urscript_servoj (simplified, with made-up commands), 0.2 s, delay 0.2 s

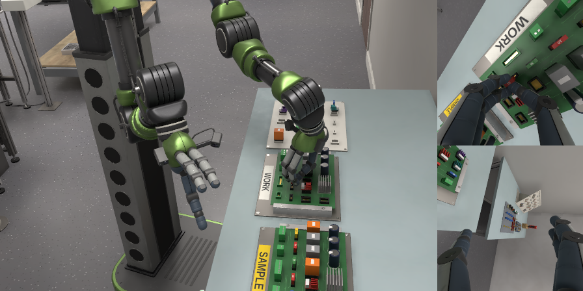R joints 44 6 129 1 -109 -1, 460 -582 257, 67 -62 -41, 30 -28 91, 126, tips 0 -75 146, 12 74 147, -12 74 147. L joints -44 43 47 -21 -97 -85, 518 -205 52, -25 -20 -95, 54 78 -31, 0, tips 0 5 144, 12 -7 147, -12 -2 144. Torso joints 693. Base. Camera 775 -1138 787, -37 75 -54, 91 40 -8
right: servoj([0.7678, 0.1032, 2.2496, 0.0097, -1.8986, -0.0107])
right: rq_move(0)
right: set_thumb([0.000, -0.075, 0.146])
right: set_index([0.012, 0.074, 0.147])
right: set_middle([-0.012, 0.074, 0.147])
left: servoj([-0.7642, 0.7571, 0.8182, -0.3690, -1.7012, -1.4826])
left: rq_move(255)
left: set_thumb([0.000, 0.005, 0.144])
left: set_index([0.012, -0.007, 0.147])
left: set_middle([-0.012, -0.002, 0.144])
set_torso([0.693])
set_base([0.000, 0.000, 0.0000])

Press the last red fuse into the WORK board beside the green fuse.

right: servoj([0.7685, 0.1029, 2.2498, 0.0109, -1.8987, -0.0104])
left: servoj([-0.7847, 0.7361, 0.8496, -0.4187, -1.7058, -1.4477])
left: set_thumb([0.000, -0.006, 0.139])
left: set_index([0.012, 0.008, 0.139])
left: set_middle([-0.012, 0.003, 0.142])
